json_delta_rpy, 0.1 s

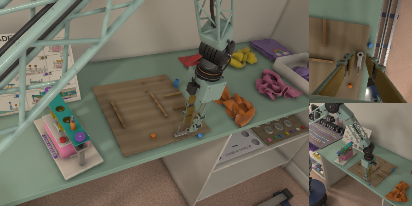R 830 -262 70, 0 0 -100, -65 -76 0, 37. Base. Camera 78 -310 780, 72 20 -66, 39 -91 14

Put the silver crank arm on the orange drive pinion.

{"arm": {"position": {"x": -0.1, "y": 1.0, "z": -5.2}}}
